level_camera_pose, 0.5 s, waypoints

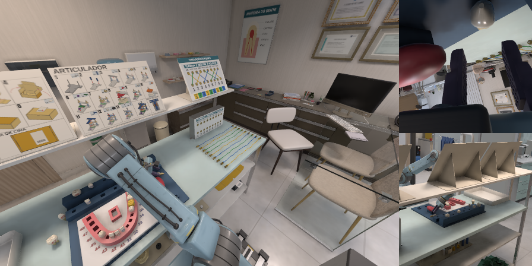R -250 642 523, 58 77 25, -24 -14 96, 33. Base. Camera 697, 0 56 83, 100 0 0
R437661381558577525476486596033 B500500500

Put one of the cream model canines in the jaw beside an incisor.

R436668384558577526476486596023
